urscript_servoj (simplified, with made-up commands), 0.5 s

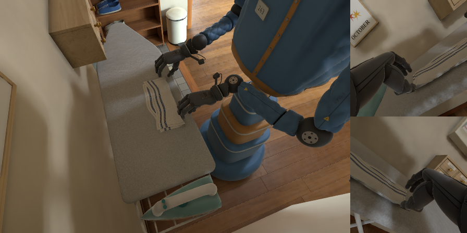R joints -13 17 -20 111 -31 -36 47, 442 -204 933, 49 -1 -87, 87 -1 49, 37, tips 16 17 124, 26 70 124, 6 70 125, -15 70 121. L joints 18 21 -70 104 -44 -71 82, 428 44 944, 52 -1 -85, -85 1 -52, 34, tips 16 -20 124, 26 -71 124, 6 -70 124, -15 -70 121. Torso joints 532. Camera 593 437 1606, -15 -50 -86, -94 34 -4
right: servoj([-0.2194, 0.2978, -0.3510, 1.9431, -0.5431, -0.6277, 0.8170])
right: rq_move(157)
right: set_thumb([0.016, 0.017, 0.124])
right: set_index([0.026, 0.070, 0.124])
right: set_middle([0.006, 0.070, 0.125])
right: set_ring([-0.015, 0.070, 0.121])
left: servoj([0.3092, 0.3658, -1.2280, 1.8236, -0.7723, -1.2373, 1.4271])
left: rq_move(164)
left: set_thumb([0.016, -0.020, 0.124])
left: set_index([0.026, -0.071, 0.124])
left: set_middle([0.006, -0.070, 0.124])
left: set_ring([-0.015, -0.070, 0.121])
set_torso([0.532])

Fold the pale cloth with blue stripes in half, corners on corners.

right: servoj([-0.0525, 0.4086, -0.3852, 1.9657, -0.2619, -0.8371, 0.7123])
right: rq_move(175)
right: set_thumb([0.016, 0.024, 0.124])
right: set_index([0.025, 0.071, 0.125])
right: set_ring([-0.014, 0.070, 0.121])
left: servoj([0.3257, 0.3873, -1.2177, 2.0305, -0.7107, -1.3741, 1.2860])
left: rq_move(173)
left: set_thumb([0.016, -0.023, 0.124])
left: set_index([0.025, -0.071, 0.124])
